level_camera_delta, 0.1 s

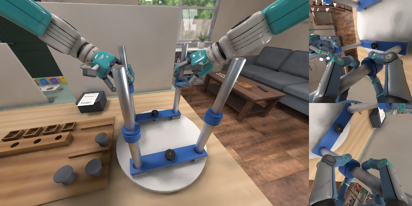R 92 157 389, -63 66 41, 0 -53 85, 31, tips 0 -32 122, 12 0 116, 0 12 116, -32 0 123. L -83 158 337, 76 65 6, -40 54 -74, 29, tips 0 31 123, 11 0 116, 0 -12 116, -33 0 123. Base. Head -8 36. Camera 1168, 0 59 81, 100 0 0

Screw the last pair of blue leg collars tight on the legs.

R501500502500524500485t500515495i500500499m500500499r522500492 L500500495499528500485t500486495i499500500m500501500r523500492
